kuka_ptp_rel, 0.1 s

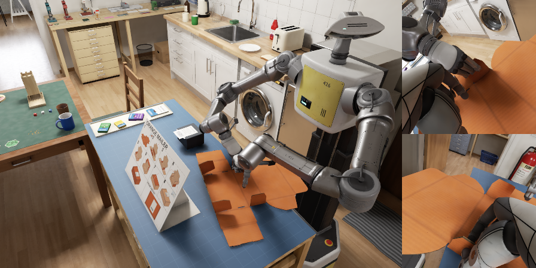R joints 30 46 -44 101 -91 71 140, 424 -111 43, -27 2 -96, 8 100 0, 0, tips 18 42 123, 20 57 123, 7 49 67, -11 46 60. L joints 62 48 -66 114 97 -59 -39, 521 45 121, 1 0 -100, 33 94 0, 53, tips 11 -3 134, 16 -99 136, 7 -47 80, -11 -44 72. Torso joints 802. Base. Camera 1076 748 992, -37 -72 -59, -89 46 -1

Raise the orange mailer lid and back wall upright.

R: PTP_REL {A1 -0.12, A2 0.09, A3 0.02, A4 0.23, A5 -0.01, A6 -0.06, A7 0.17}
R: SET_thumb({thumb_x 0.0, thumb_y 1.0, thumb_z -0.5})
R: SET_index({index_x 0.3, index_y -0.9, index_z -0.5})
L: GRIP(53.4)
